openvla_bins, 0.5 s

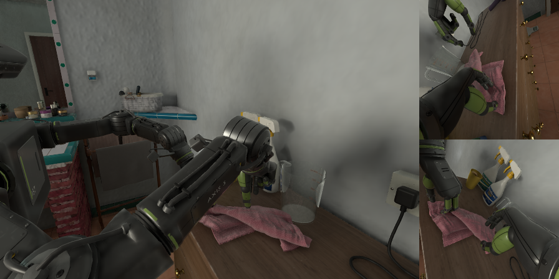R 99 137 533, 7 92 39, 38 -38 84, 37, tips 14 21 124, 24 73 125, 7 73 125, -10 40 66, -21 40 59. L -28 195 667, 5 96 28, -85 -11 52, 36, tips 15 -21 125, 24 -72 126, 6 -73 125, -9 -40 66, -22 -39 60. Camera 427, -2 -96 -29

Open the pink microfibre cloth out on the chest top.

128 128 128 128 128 128 99 128 128 128 128 128 128 128 128 128 128 128 128 128 128 128 129 129 128 127 135 130 127 128 132 128 128 124 128 128 124 128 128 128 128 128 128 128
